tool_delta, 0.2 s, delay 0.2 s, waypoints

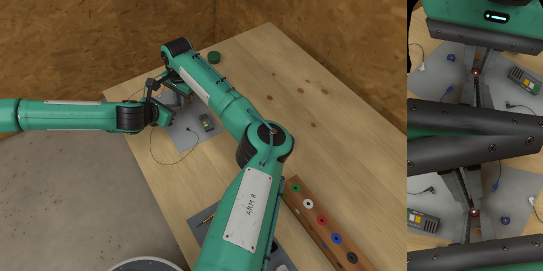R -94 689 548, -5 100 -7, -80 0 60, 16. L -113 684 523, 47 64 61, 79 0 -61, 6. Camera 725, -2 86 52, 100 2 0

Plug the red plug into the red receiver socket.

R503501500500501500484 L506499506501501501495
